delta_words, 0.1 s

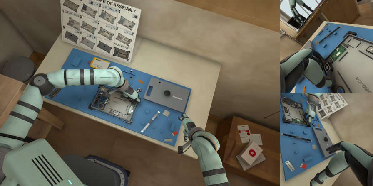R 218 872 177, 0 100 -1, -15 1 99, 81, tips 13 -10 103, 18 89 104, 3 90 105. L -8 983 347, 0 100 0, -93 0 36, 14, tips 14 -20 91, 14 -57 91, 5 -37 53. Base. Camera 996, 3 93 36, 100 -3 0

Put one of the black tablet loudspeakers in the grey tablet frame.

R right 0t500500500i500500500 L down 1 tipaway 0 open 1t500500500i500498500m500500500 B500500500
